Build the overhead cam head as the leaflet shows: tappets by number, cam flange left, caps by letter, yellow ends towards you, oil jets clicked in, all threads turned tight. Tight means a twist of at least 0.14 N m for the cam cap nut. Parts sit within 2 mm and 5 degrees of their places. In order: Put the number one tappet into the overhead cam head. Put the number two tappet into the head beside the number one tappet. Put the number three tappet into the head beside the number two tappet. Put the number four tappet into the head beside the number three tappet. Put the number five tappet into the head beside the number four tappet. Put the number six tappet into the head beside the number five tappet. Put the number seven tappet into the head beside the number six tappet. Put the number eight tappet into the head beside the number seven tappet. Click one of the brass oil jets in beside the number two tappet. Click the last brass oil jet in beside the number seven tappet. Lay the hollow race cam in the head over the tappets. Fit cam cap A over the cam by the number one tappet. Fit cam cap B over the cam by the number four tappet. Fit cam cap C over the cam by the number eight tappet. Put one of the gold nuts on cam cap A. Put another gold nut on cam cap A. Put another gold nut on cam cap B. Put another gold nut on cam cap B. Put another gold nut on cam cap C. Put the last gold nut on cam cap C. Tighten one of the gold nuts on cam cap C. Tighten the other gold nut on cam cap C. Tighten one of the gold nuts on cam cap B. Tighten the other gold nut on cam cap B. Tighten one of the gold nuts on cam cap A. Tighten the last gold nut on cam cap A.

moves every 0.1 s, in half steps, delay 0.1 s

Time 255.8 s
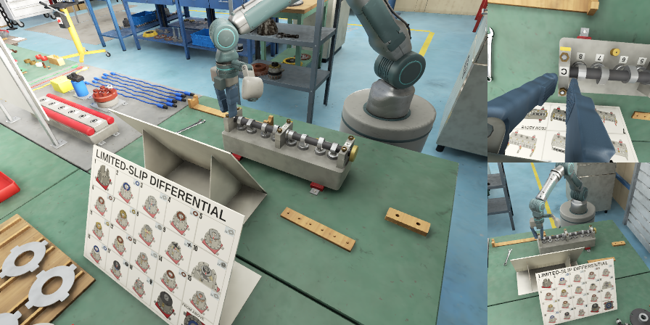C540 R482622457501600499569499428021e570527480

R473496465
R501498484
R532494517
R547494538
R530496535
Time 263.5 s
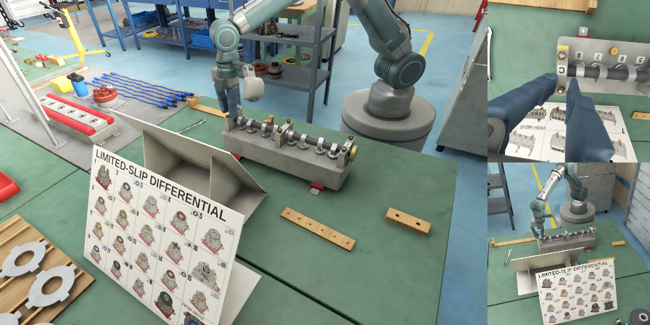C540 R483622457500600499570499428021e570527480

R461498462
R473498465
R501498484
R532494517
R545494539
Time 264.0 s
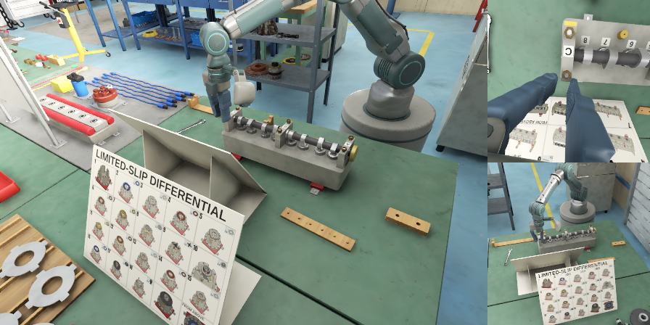C540 R478623451501600500570499428021e565532477

R528496536
R500498514
R474498481
R462498461
R473498465
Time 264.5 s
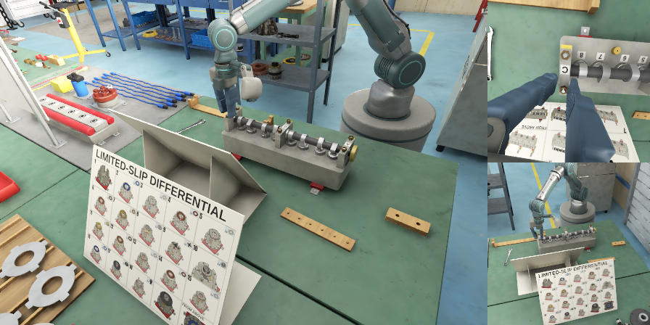C540 R480622455501600499570499428021e566531478

R498498484
R509494496
hold
hold
hold
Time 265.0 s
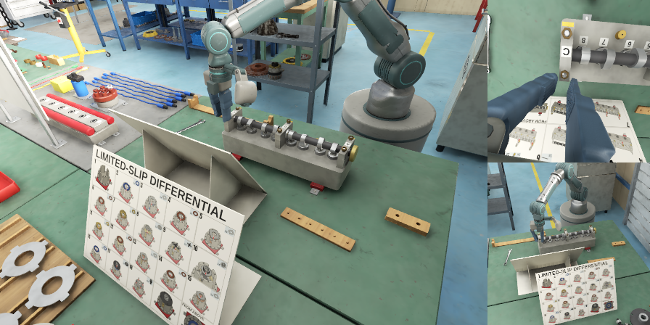C540 R478622451501600500570499428021e565532477

R511498512
R517498524500506500500
R509496526500542500500
R496498522500582500500
R492498520500598500500
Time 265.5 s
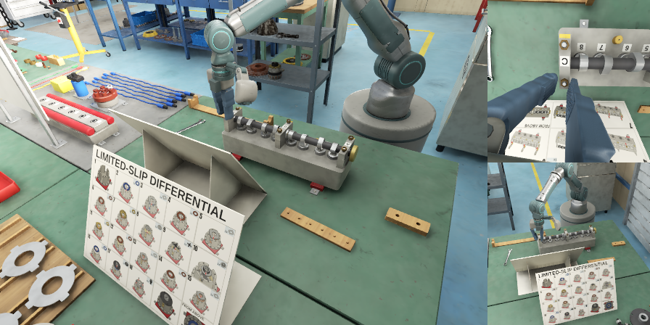C540 R480622455501600499560499420021e567530479

R496498525503602500500
R499498526503602500500
R503498525503602500500
R506498525503602500500
R510498525504602499500
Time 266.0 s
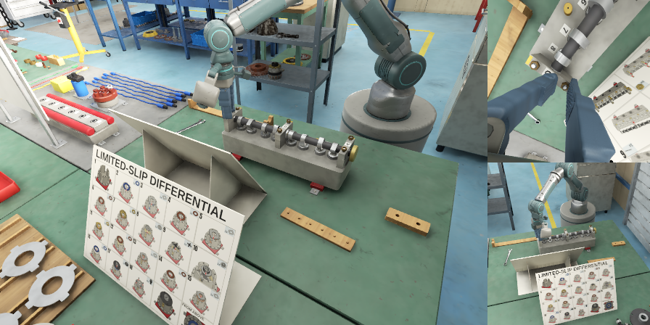C540 R479622455501600497470498405021e567530480

R516498526506602498500
R519498523507602495500
R523498523505602494500
R528498519505604494500
R532498517507604493500
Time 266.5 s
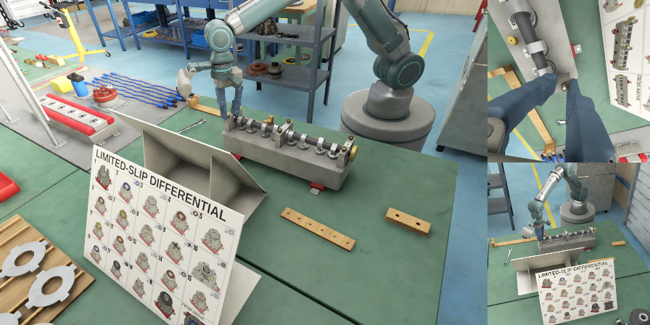C540 R478622455498600496405497469021e568528480

R535500512506596491500
R536500506505560489500
R536502502
hold
hold
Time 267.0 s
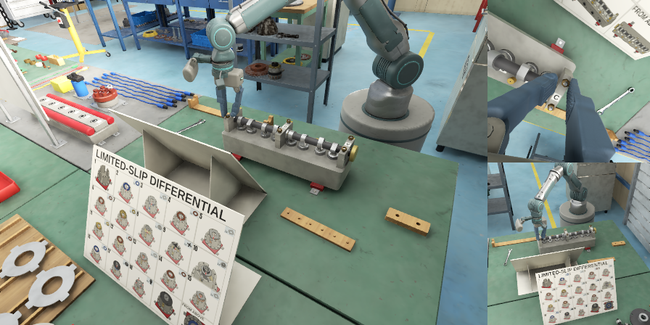C540 R478622458496600499406496535021e570527480

R517502500
R502502503500490490500
R498502501501456492500
R498502497501418494500
R499502491500400497500
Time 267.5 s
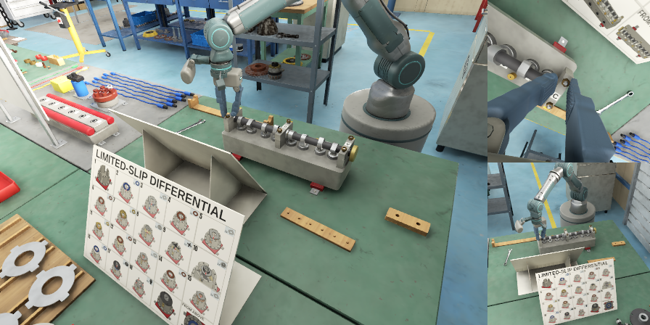C540 R478622458499600500402499522021e567530480

R502502489499396498500
R504500488499396498500
R503498490500398500500
R504498492500398500500
R509496491500398500500
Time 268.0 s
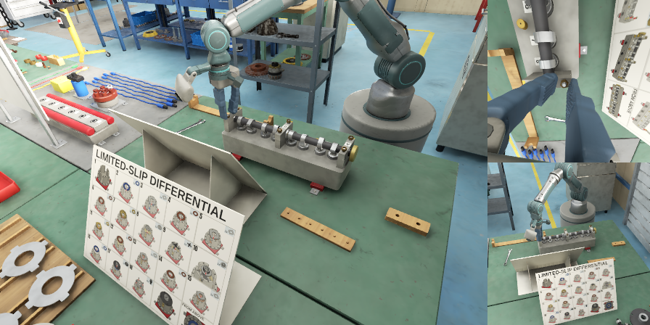C540 R477623455500600500426500433021e565531479

R510496493498400501500
R511496495498400501500
R512498499500400500500
R512498499500400500500
R511498502500400500500
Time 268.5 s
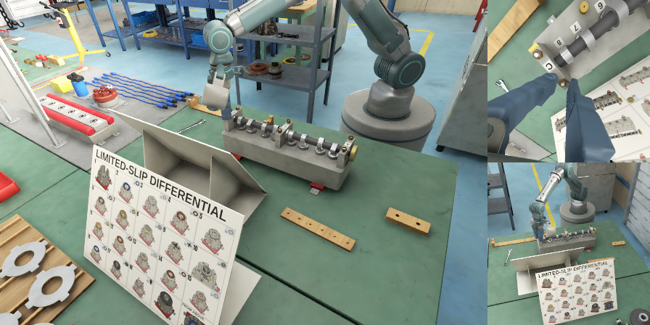C540 R479622454500600500513500401021e567530478

R511496502500406500500
R507496503500442500500
R501498504500486500500
R494498512502540499500
R490498517500582497500
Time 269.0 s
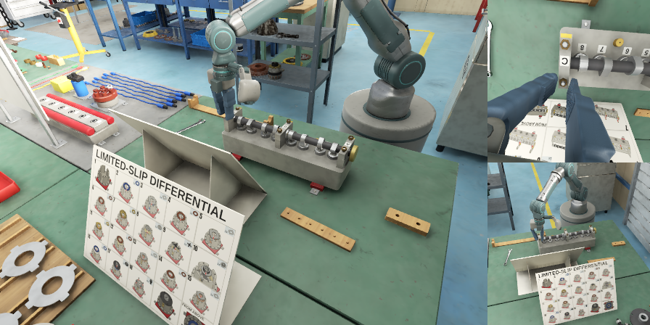C540 R480623454500600499569500427021e568529479

R492496520500600500500
R494496526501604502500
R499496526501602502500
R501496526504602502500
R504496527506604501500
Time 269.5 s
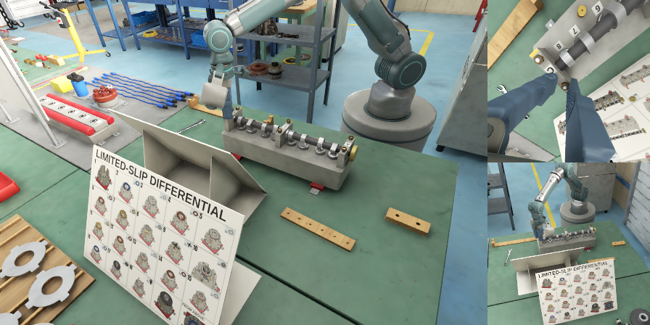C540 R480623455501600498489498401021e567530480

R507496527504604499500
R511496529504604499500
R515496528506596498500
R520498528508560497500
hold
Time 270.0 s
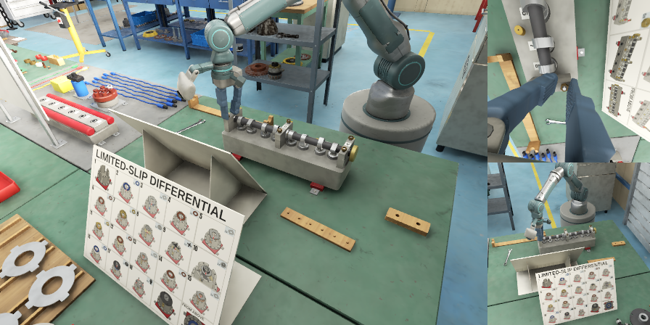C540 R478622455499600496413497450021e568528480

R525500524508506494500
hold
hold
hold
hold
hold
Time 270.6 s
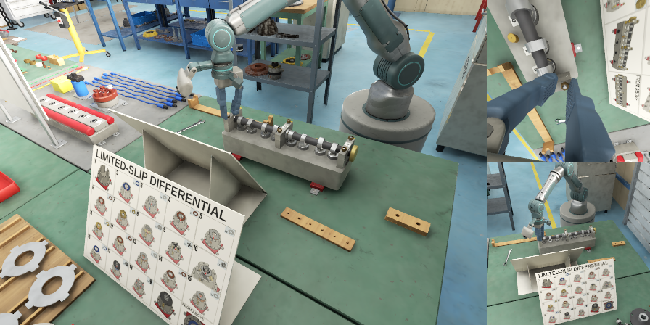C540 R478622455497600497409496459021e569528480

hold
hold
R512500516
R500496510
R499478506505496494500
R512464496502486496500
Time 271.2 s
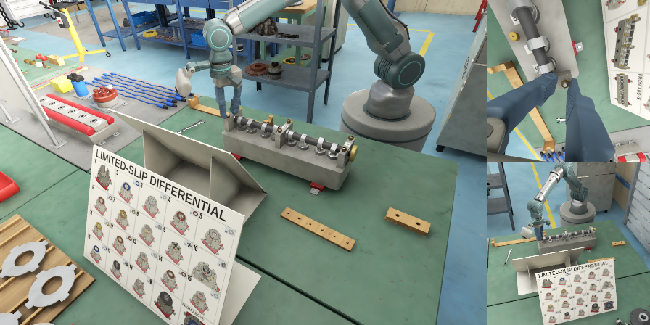C540 R477622456499600499409499459021e567530480

R539468475502456499500
R563484458502422499500
R580494450502404499500
R587494450500398500500
R590494451500394500500
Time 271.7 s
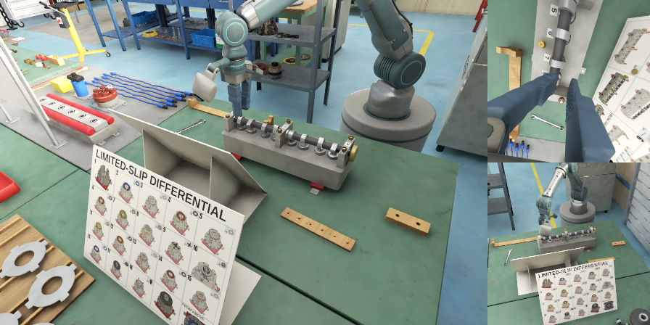C540 R491617447500600500450500414021e575524477

R590494453500394500500
R590496453499396498500
R588496455499396498500
R583496458499400498500
R575496464499412498500
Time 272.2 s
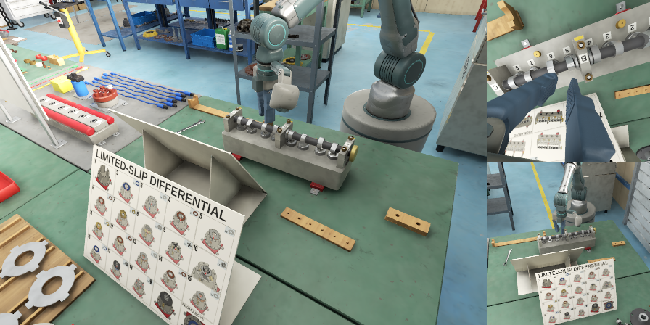C540 R517616433500600500554500416021e594514475

R553508475499438498500
R531520485499466498500
R514516495500486497500
hold
hold
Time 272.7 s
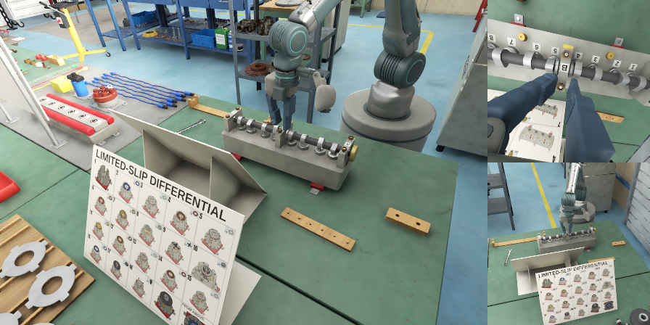C540 R525619429501600500578500437021e597513474

hold
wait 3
R503498500
R503500500
R505510504
R507518510
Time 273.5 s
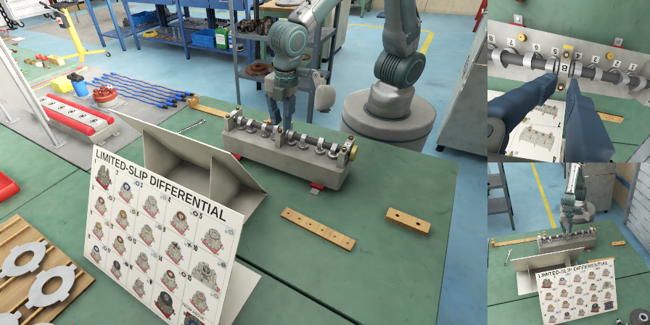C540 R525620430501600500577499437021e596513474

R501514512
R493504507
R476498483
R463496458500500503500
R468498459
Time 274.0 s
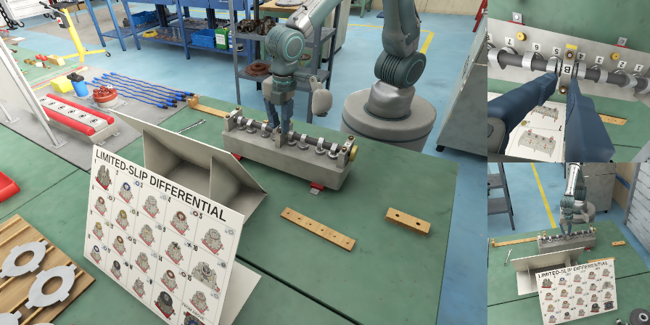C540 R522622428501600500577499437021e594514473

R494498482
R526498519
R544494545
R532494541
R503496518
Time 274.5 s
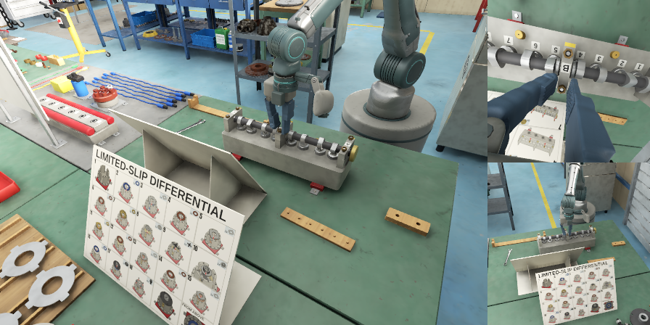C540 R525622430500600499577500437021e595514473

R474500481
R461500456
R468500459
R494498482
R527496517
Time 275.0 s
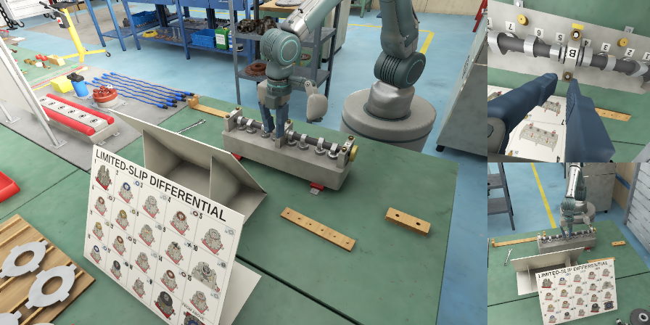C540 R519623424501600500577500437021e591516470

R544494545
R530496542
R504498519
R476500483
R460500455
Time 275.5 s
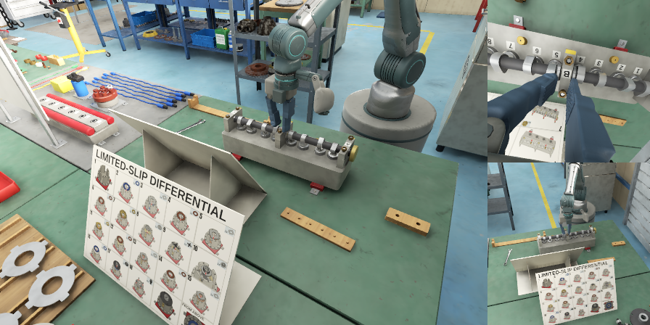C540 R524622431500600499577499437021e596513475

R470498458
R494498482
R526496519
R544494545
R532496541
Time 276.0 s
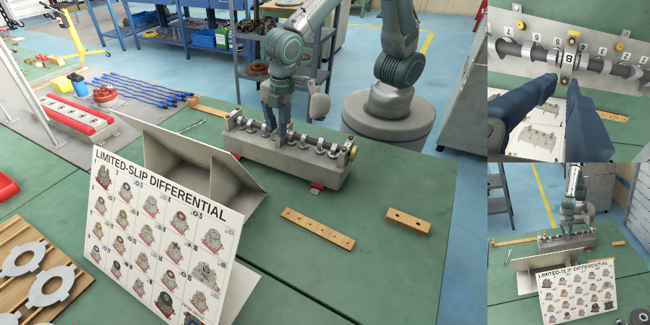C540 R522623427500600500577500437021e593515471

R503498518
R474500481
R461498456
R469498460
R494498482
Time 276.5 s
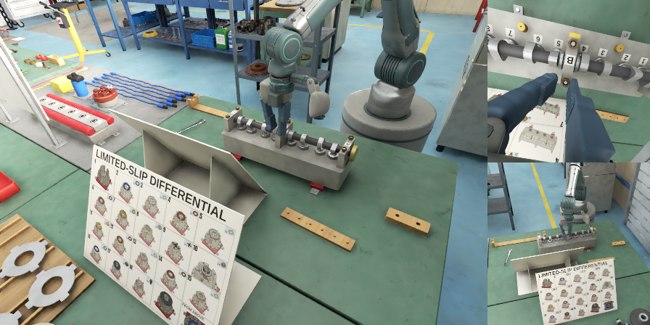C540 R519622426500600500577500437021e592515471

R527498517
R544494545
R530496542
R503498518
R476500480
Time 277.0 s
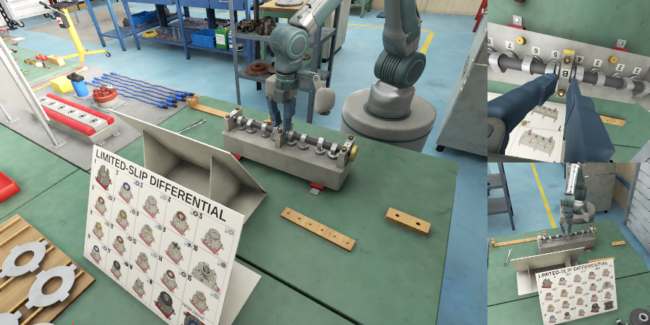C540 R525622432500600499577500437021e597513475

R460498455
R471498459
R494498482
R526496519
R544496545
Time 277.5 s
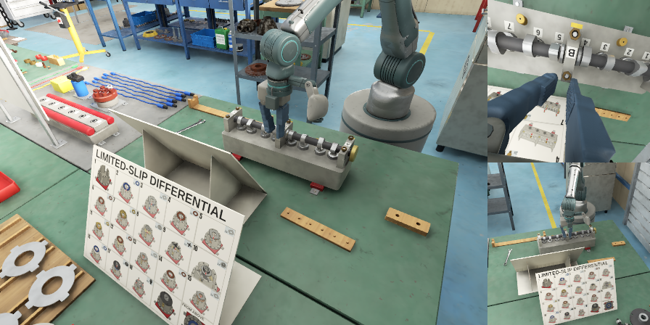C540 R520623425500600500577500437021e591516470

R532496541
R504496519
R474500481
R460500455
R468500459
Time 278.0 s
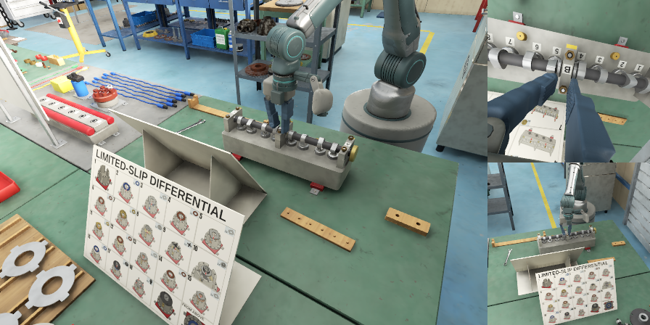C540 R522622428500600499577499437021e595514473

R494498482
R527496517
R544494545
R530496542
R504498519
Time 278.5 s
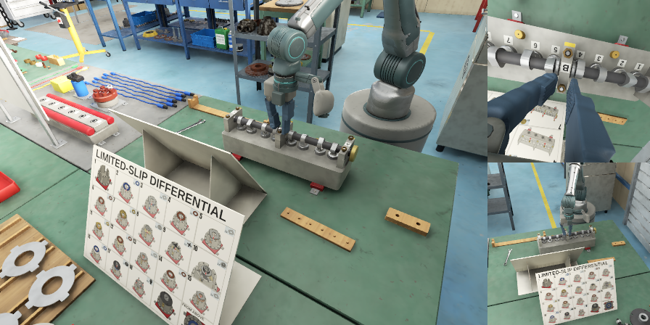C540 R525622430500600499577500437021e595514473

R477500482
R460498455
R470498458
R496498481
R524496517
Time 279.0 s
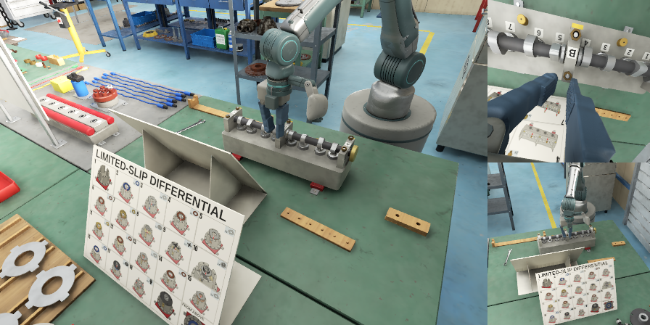C540 R519623424501600500577500437021e591516470

R539496541
R527496537
R503498518
R478500483
R464500459
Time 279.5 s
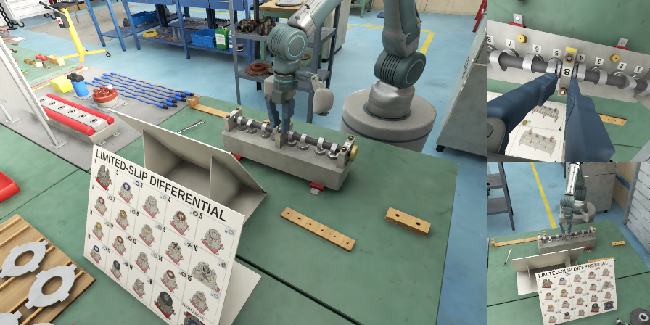C540 R523622430500600499577499437021e596513474

R471498462
R494498482
R525496514
R541494540
R528496539
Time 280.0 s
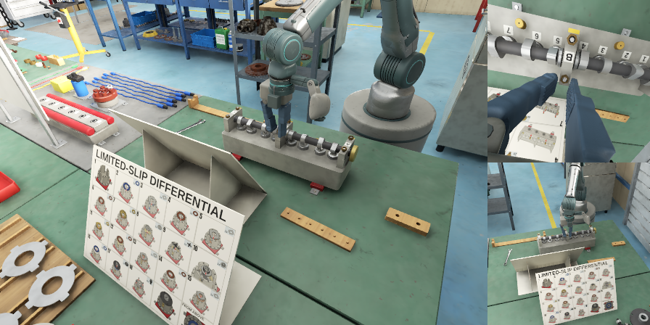C540 R522623427500600500577500437021e593515471

R501498519
R477500485
R464498459
R471498462
R493498480
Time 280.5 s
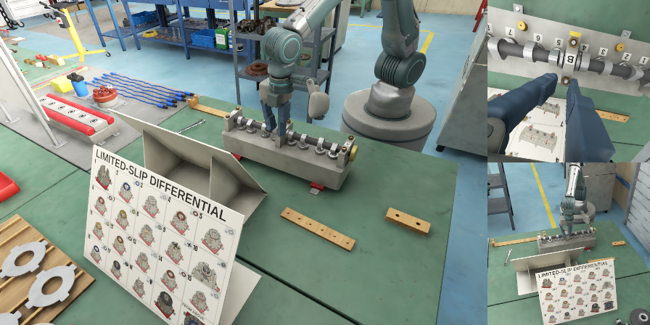C540 R519622425500600500577500437021e592516471

R508496494
hold
hold
hold
hold
R523498525
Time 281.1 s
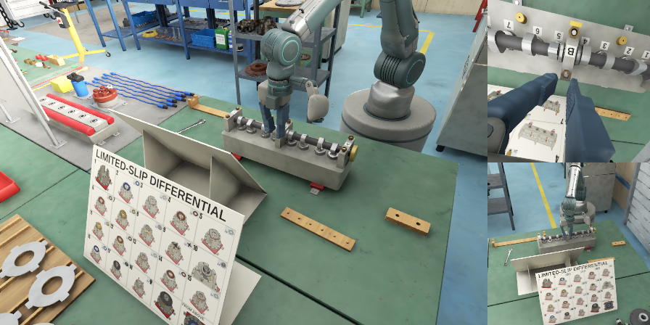C540 R519623424500600500577500437021e591516470

R540498545
R528494539
R502496516
R474500481
R463500458
